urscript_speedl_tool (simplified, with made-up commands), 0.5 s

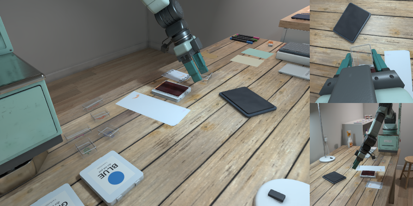R 143 335 697, 46 85 -25, -47 -1 -88, 61. Camera 1186, -2 54 84, 100 4 0

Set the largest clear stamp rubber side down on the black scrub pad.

speedl(in_tool([0.185, -0.027, 0.117, 0.36, 0.00, -0.56]), a=5)
rq_move(119)
